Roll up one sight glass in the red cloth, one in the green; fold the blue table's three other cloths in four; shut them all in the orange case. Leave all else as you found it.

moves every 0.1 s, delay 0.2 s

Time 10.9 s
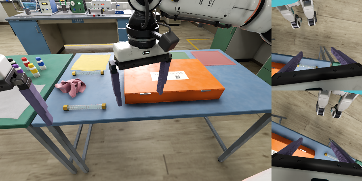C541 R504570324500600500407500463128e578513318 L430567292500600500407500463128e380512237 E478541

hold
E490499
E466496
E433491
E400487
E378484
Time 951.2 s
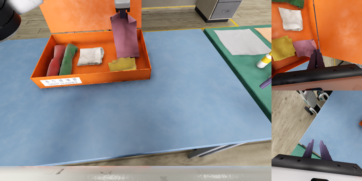C555 R590567299500600500445500584027e635518242 L486565397494581558491442581003e438520305 E500555

L499504513
L498508515501500501500
L498511516502500501500
L499515515
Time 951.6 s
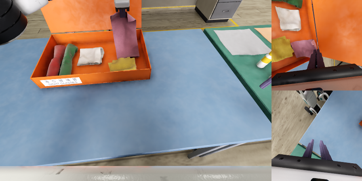C555 R590567299500600500445500584027e635518242 L486565401494581559491441580003e442521305 E500555

L499516514502500500500
L499517513503500500500
L499517513503500500500
L499516512503500500500
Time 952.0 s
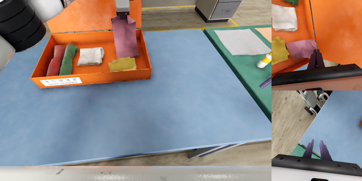C555 R590567299500600500445500584027e635518242 L485572408493579561491439579003e449526305 E500555

L500516511504500501500
L499516510504500501500
L500516508504500500500
L500515506504500500500
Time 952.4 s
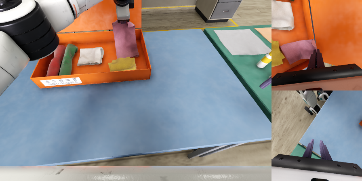C555 R590567299500600500445500584027e635518242 L485579413493577564491436576003e452529305 E500555

L500515503505500501500
L501514500505501501500
L502514496504501500500
L503513493503500500500
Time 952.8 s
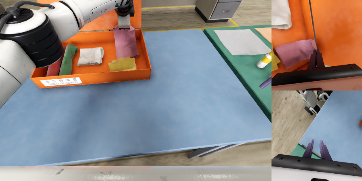C555 R590567299500600500445500584027e635518242 L485586415492572569492430571003e449535305 E500555

L504512490
L504511488501500500500
L504510487501500500500
L504508485
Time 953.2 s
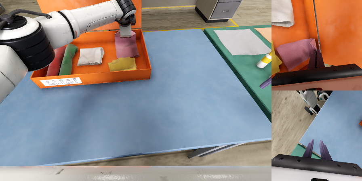C555 R590567299500600500445500584027e635518242 L486591413492569572492428569003e445537305 E500555

L504507484
L504506485499500500500
L504506486
L503504489499500500500e497498501
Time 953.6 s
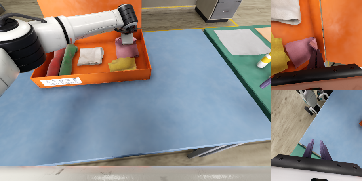C555 R590567299500600500445500584027e635518242 L488595405492568573492427568003e439538306 E500555

L502502493e498497500
Le501497501
hold
hold
